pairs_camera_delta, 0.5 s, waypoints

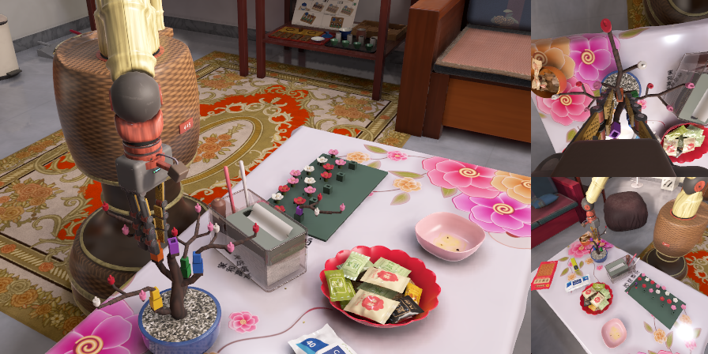R -205 111 1040, 1 86 50, 55 -43 72, 24. Base. Camera 855, -1 -86 -51

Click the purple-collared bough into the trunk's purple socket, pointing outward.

position x=+5 y=-32 z=-12 rotation rx=+0.4 ry=-5.6 rz=-2.9 grip=+1 | base forward=+0 left=+0 turn_left=+0.0
